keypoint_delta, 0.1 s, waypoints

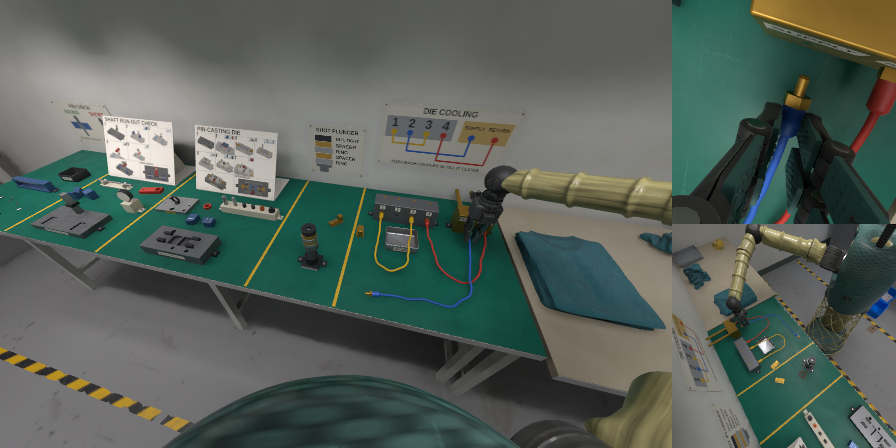R 490 609 595, 0 100 0, 97 0 -25, 15. Base. Camera 673, 0 68 73, 100 0 0

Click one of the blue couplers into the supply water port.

R501505505516499499487499506 B500500500
